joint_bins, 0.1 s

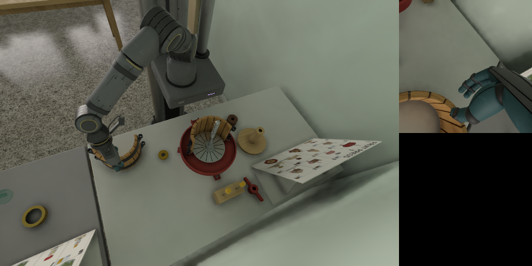R joints 34 41 -30 93 51 50 -90, 348 -364 155, -28 0 -96, 96 0 -28, 28, tips 13 19 104, 20 59 105, 5 59 105. Torso joints 575. Base. Camera 656 -251 832, -39 28 -88, 40 91 11

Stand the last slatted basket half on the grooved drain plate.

128 132 127 128 134 126 123 63 128 129 128 128 127 128 128 127 128 128 128 128 128
